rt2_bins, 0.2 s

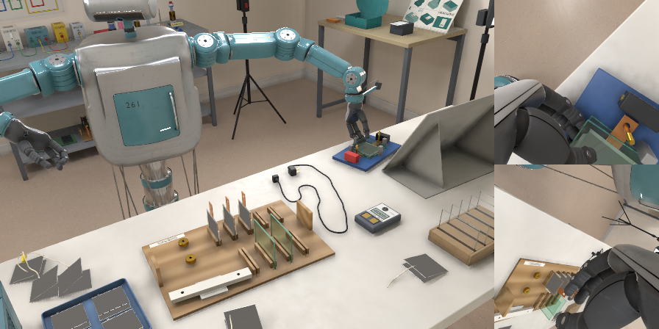R 494 -281 271, 80 42 -43, -59 70 -41, 22, tips 15 29 125, 24 65 125, 6 66 125. L 334 734 45, 72 8 -69, 68 16 72, 18, tips 15 -30 124, 24 -62 125, 8 -64 125. Base. Camera 1555 -124 785, -82 27 -50, 34 94 -6

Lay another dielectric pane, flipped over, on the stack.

0 128 128 128 128 128 128 197 128 128 128 128 128 128 128 128 128 122 127 131 128 126 128 199 128 129 128 128 126 128 127 127 128 128 128 128
